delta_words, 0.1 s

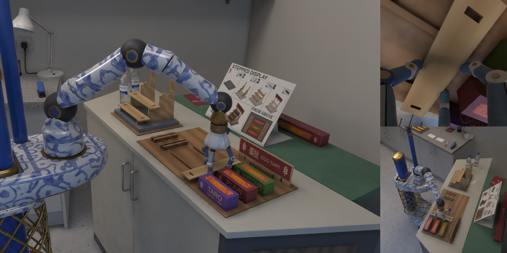R 126 644 1136, 0 100 0, 56 0 -83, 63, tips 0 -46 147, 32 19 146, -30 20 147. Base. Camera 675, 2 39 92, 100 -6 0

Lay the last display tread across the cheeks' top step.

R left 12 up 26 away 14 close 15t500514498i496491498m504491498 B500500500
